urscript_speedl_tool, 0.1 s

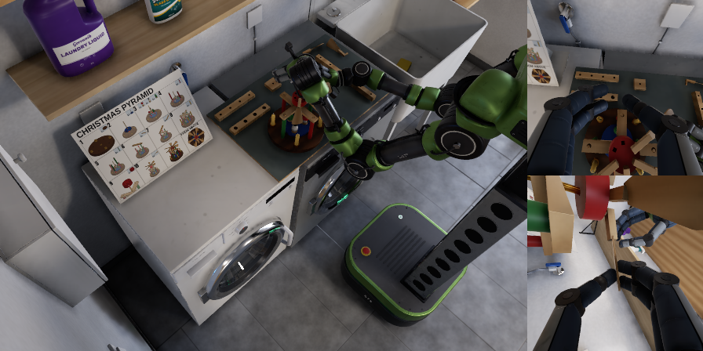R 167 1134 1104, -80 -52 -29, 56 -82 -7, 0, tips 0 -5 145, 12 9 146, -12 9 146. L 75 1055 1039, -48 70 52, 73 0 68, 17, tips 0 18 145, 12 -17 147, -12 -16 147. Base. Camera 2198, 1 86 51, 100 -1 0

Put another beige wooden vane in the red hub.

speedl(in_tool([0.002, -0.006, -0.009, 0.00, 0.00, 0.00]), a=5) # right
rq_move(255) # right
set_thumb([0.000, 0.000, 0.000]) # right
set_index([0.000, 0.000, 0.000]) # right
set_middle([0.000, 0.000, 0.000]) # right
speedl(in_tool([0.000, 0.000, 0.000, 0.00, 0.00, 0.00]), a=5) # left
rq_move(220) # left
set_thumb([0.000, 0.000, 0.000]) # left
set_index([0.000, 0.000, 0.000]) # left
set_middle([0.000, 0.000, 0.000]) # left
set_base([0.000, 0.000, 0.00])
